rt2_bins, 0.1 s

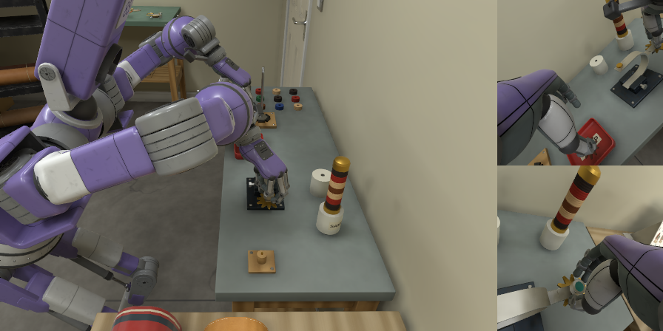R 524 -34 96, 1 0 -100, 71 -70 0, 28, tips 14 25 124, 24 68 125, 6 69 125, -10 40 65. L 442 236 185, 0 0 -100, -97 25 0, 38, tips 15 -11 124, 15 -83 125, 6 -43 74, -10 -40 66. Base. Camera 450 -661 629, 3 81 -59, 100 -2 2

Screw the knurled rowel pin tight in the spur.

0 128 128 128 128 128 170 180 128 128 128 128 128 128 128 128 128 128 128 128 128 128 128 128 128 128 154 128 128 128 128 128 128 128 128 128 128 128 128 128 128 128
